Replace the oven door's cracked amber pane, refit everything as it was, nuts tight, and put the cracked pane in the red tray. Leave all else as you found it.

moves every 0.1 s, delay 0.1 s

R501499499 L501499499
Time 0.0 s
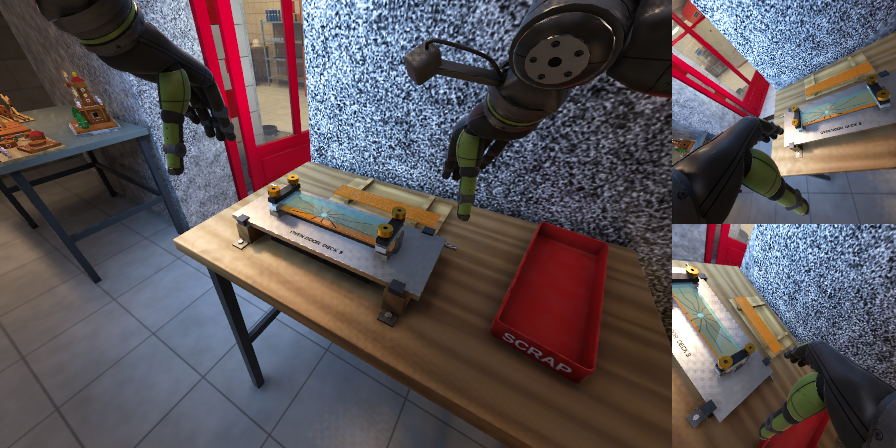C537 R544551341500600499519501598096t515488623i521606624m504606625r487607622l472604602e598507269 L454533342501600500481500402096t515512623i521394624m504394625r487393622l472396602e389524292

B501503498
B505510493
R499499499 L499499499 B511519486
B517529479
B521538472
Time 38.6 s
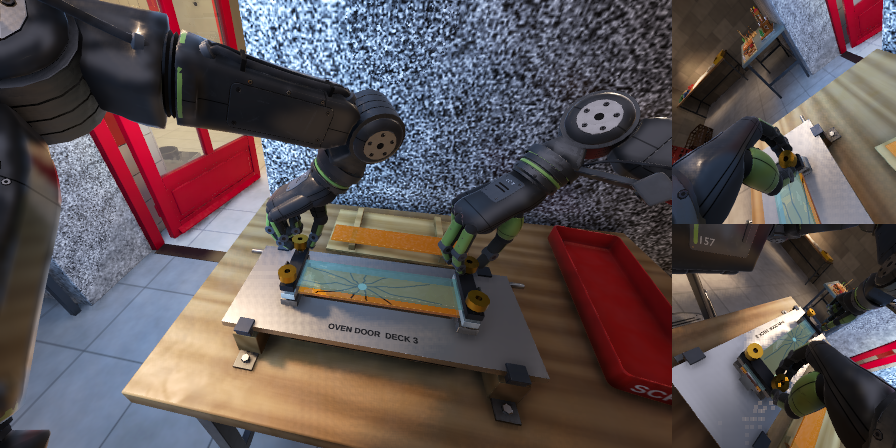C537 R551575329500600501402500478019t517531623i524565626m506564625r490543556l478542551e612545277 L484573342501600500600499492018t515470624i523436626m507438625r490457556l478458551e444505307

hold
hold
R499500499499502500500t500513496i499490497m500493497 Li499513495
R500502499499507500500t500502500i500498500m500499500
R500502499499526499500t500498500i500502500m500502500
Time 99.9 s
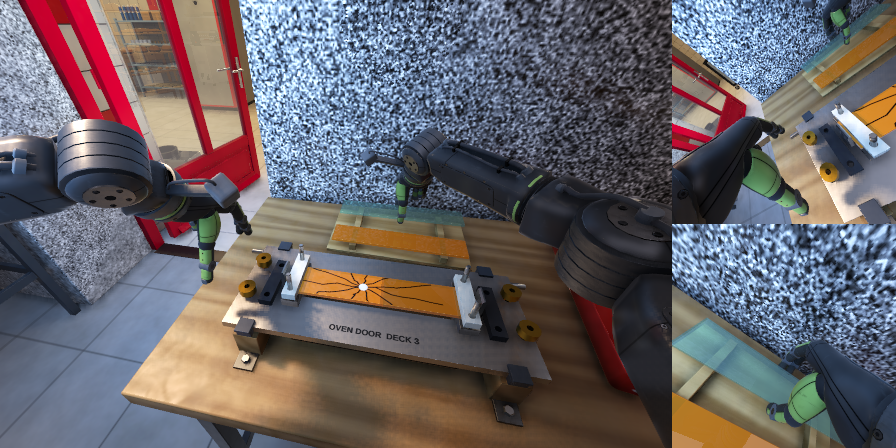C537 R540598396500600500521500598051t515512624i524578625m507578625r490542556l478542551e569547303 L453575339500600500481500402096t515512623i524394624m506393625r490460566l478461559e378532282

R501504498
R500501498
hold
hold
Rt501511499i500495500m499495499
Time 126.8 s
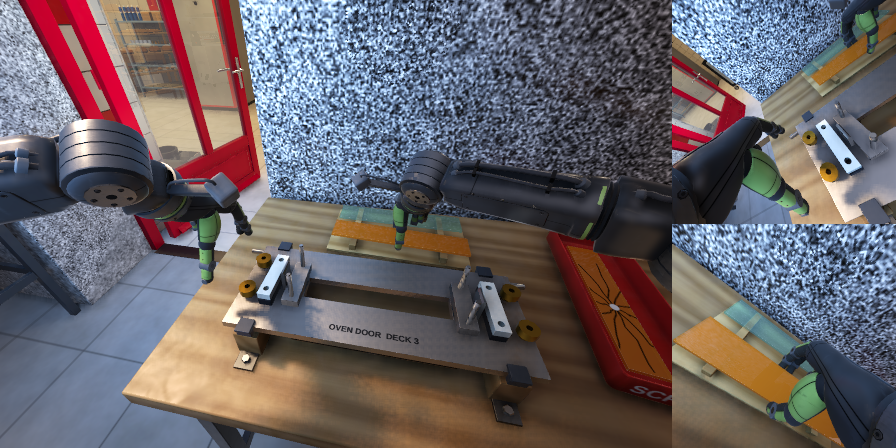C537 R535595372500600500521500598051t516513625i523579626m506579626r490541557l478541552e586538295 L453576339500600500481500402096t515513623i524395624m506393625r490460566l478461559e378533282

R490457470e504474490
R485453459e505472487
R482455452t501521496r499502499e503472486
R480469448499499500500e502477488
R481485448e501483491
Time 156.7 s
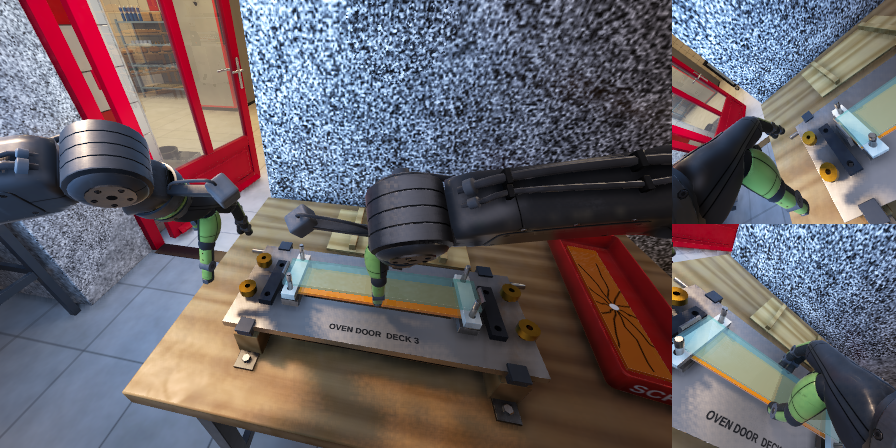C537 R516583327503600500518500598053t515513624i524581626m507581625r490543556l478542551e585522290 L453575339500600501481501402096t515512623i524395625m506394625r490460566l478461560e379532283

R501489499t500489500i500510500m500510500r500499502l500499501
R502480499t500478499i500521499m500522499r500498506l501497503e502489493
R508474497t501478498i499518500m500522500r500499504l500499504e507487488
R515474495500500501500i499510499r500497504l500499503e515490485
R529483494i500505499r500499505l501500506
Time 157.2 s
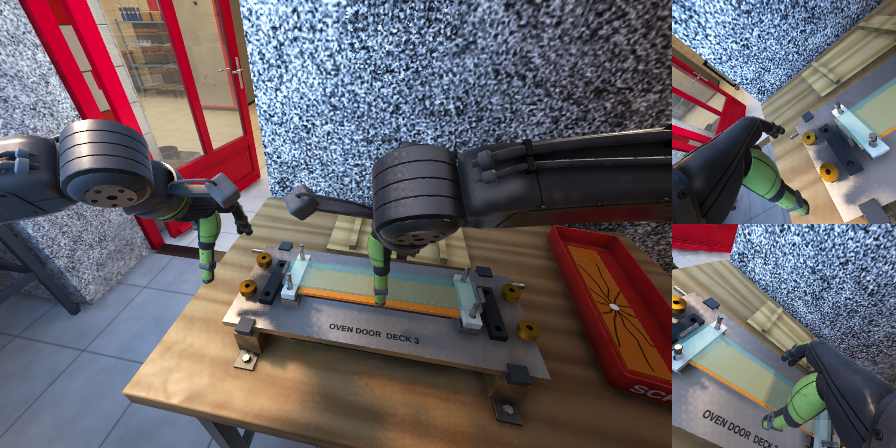C537 R518576326503600500518500598093t515493624i524601625m507601625r490541560l478540553e587518287 L453575339500600500481501402096t515512623i524395625m506394625r490460566l478461560e379532282

R542493492i500503499
R550499490
R553499489r500500502l500500501 L502500499
R553499489500500500500r500500501e543515461 L508502497
R550499489e538516460 L517505496
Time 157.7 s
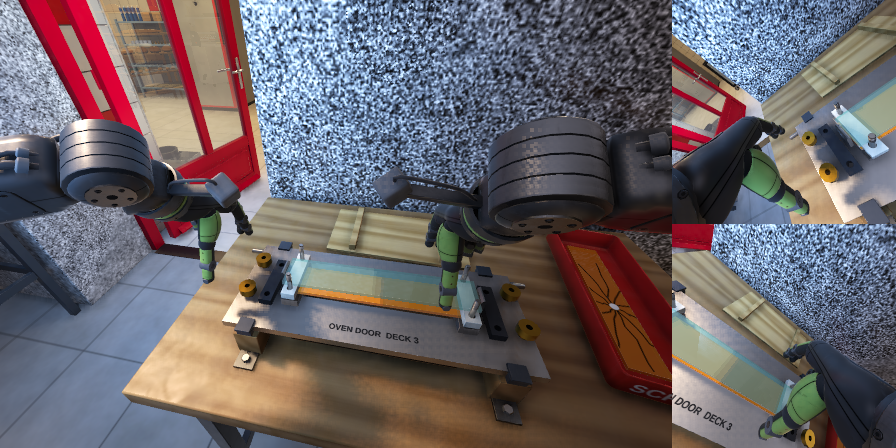C537 R539571322502600500518500598096t516487623i524606624m507607625r490540565l479540559e607523273 L453575339500600501481501402096t515512623i524395625m506394625r490460566l478461560e378532283

R542499491e530515465 L530508494
R531501493500500500500 L539510492
R518510496 L535509493
R507520499 L525507495e521485515
R501527500500500500500 L512506497
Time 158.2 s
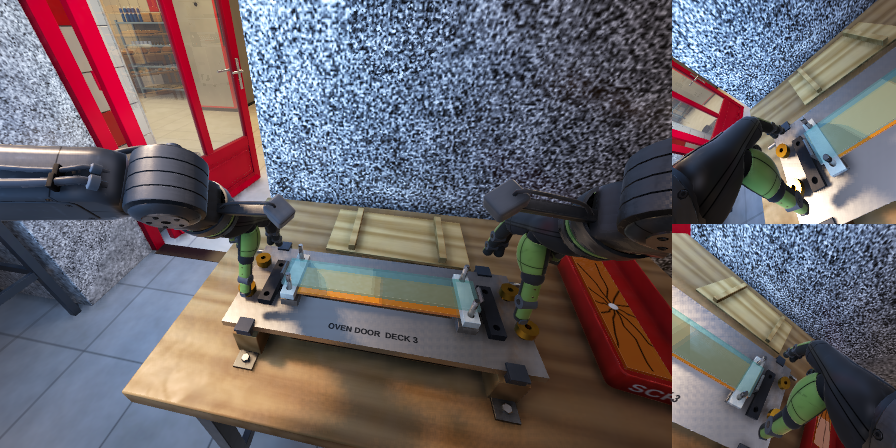C537 R558573318501600500518500598096t516487623i524606624m507607625r490540566l479539559e621531257 L468580337500600501481501402096t515512623i524395625m506394625r490460566l478461560e389523293

R499527500 L502505499
R499517499 L499503499
R499505499
hold
hold
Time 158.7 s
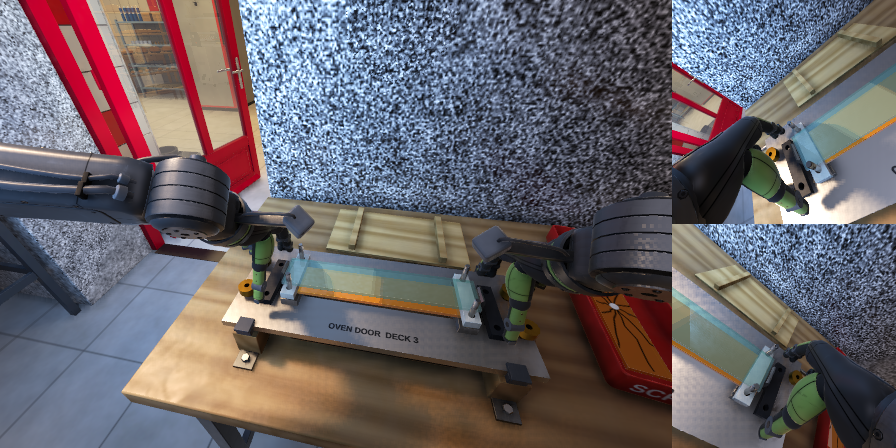C537 R559584318501600500518500598096t516487623i524606624m507607625r490540566l479539559e622535258 L472583336500600501481501402096t515512623i524395625m506394625r490460566l478461560e392521295

hold
hold
R499499500 L499499500
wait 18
R499506499 L499506498499500500500
R499512498501501501500 L499512497
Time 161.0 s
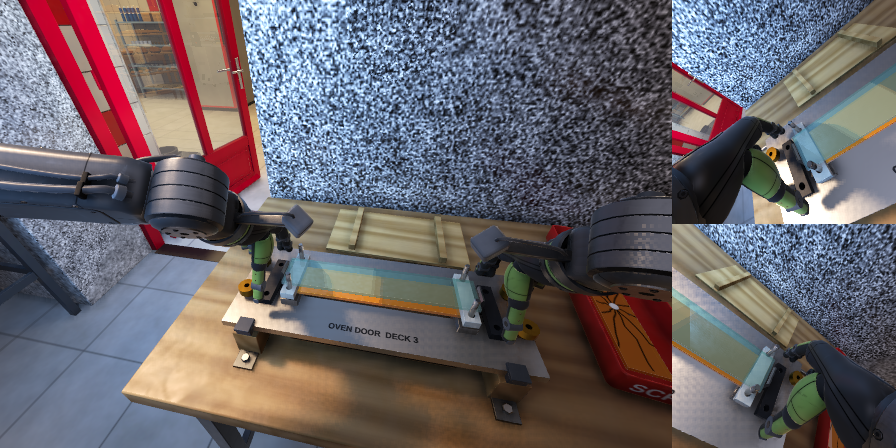C537 R559584318501600500518500598096t516487623i524606624m507607625r490540566l479539559e622536258 L472583336500600501481501402096t515512623i524395625m506394625r490460566l478461560e392522295

R500511499 L500511498
R501507499 L500507499
R500504499 L500504499
L499502499
R500500499
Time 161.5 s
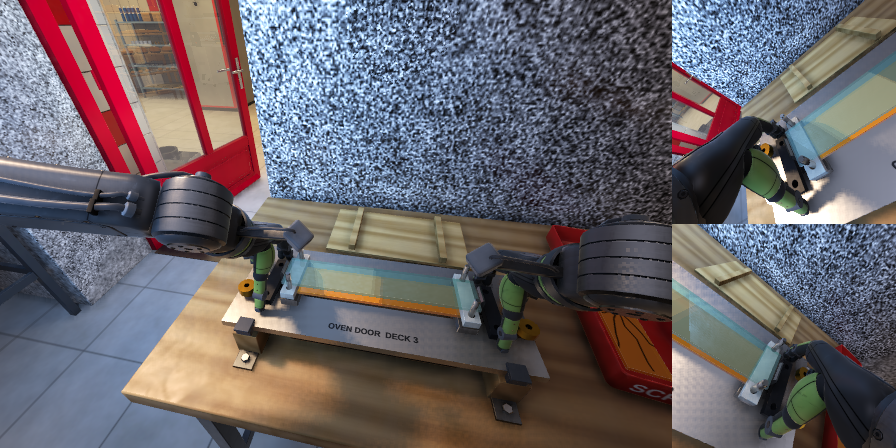C537 R558589318500600501519499598096t516487623i524606624m507607625r490540566l479539559e623538259 L471588336500600500481500402096t515512623i524395625m506394625r490460566l478461560e392524297

hold
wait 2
Rt499511502i500491501m500493500 Lt500490502i500508501m499507500
Rm500488500 Li500512501m500512500
Rt500510501i500492501m500488500 Lt500492501m500512500
Rt500502501i500498501m500501500 L500500499t500497501i500496499m500499501
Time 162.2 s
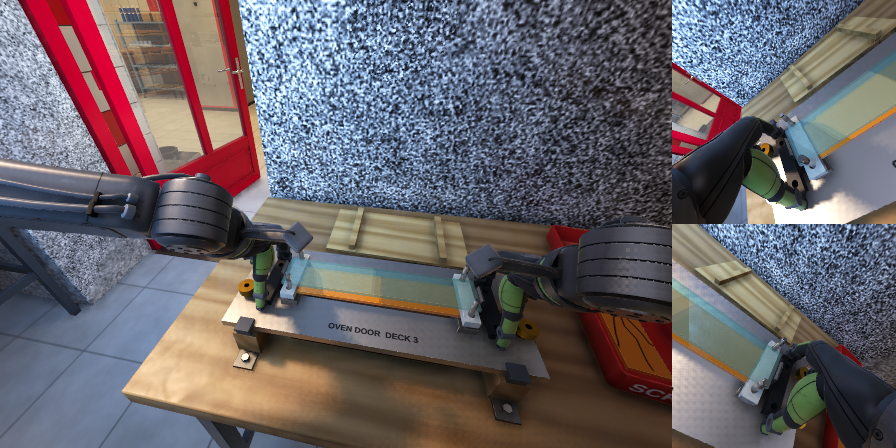C537 R559589318500600501519499598091t515494624i524599625m507601625r490540566l479539559e623538259 L471588336500600500481500402092t515507624i523401626m506398625r490460566l478461560e392524297

Rt501512502i500494501m499499500r500501499l500500499 Lt500487503i500498501m500499501r500500498l501500499
Rt500522502i499490501m499494500r500500497l500500497 Lt501478503i499504502m500503501r500500497l501500497
R499499500t501527501i499486501m500489500 Lt501475502i499510503m500510501
Rt501525501i499486502m500489500r500500497l501501497 Lt501478501i499511502m500512500r500500497
Rt501525501i499485502m500488500r500500497l501501498 Li500512503r500500497l500500498
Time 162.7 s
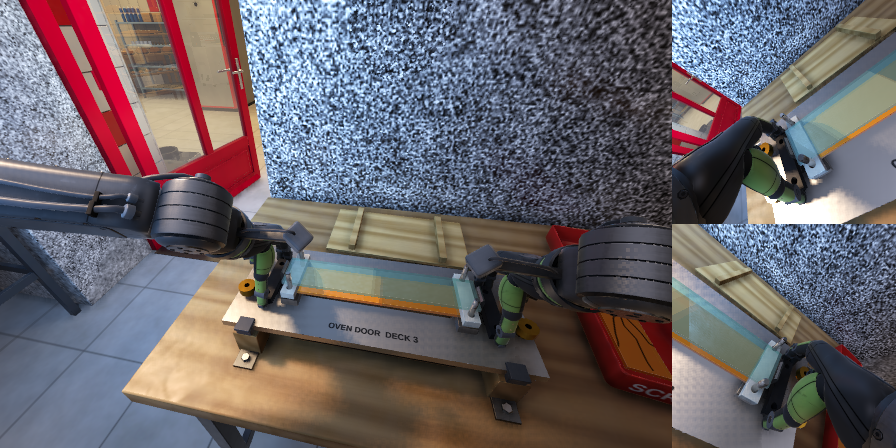C537 R558589318500600501519499598087t515497625i523599625m506599625r490540563l478539557e623538259 L471587336500600500481500402088t515501626i523398626m506399626r491460564l479461557e392524297

Rl501501498 Ll500500498
R500497499r500500497l500500498 L500499499m500510500r500500497l500500498
R500491499 L500493499r500500497l501499498
R500482499r500501497l500500498 L500483499
R500468499e498484495 L500468500i499510502r499499497l500499498e499488490
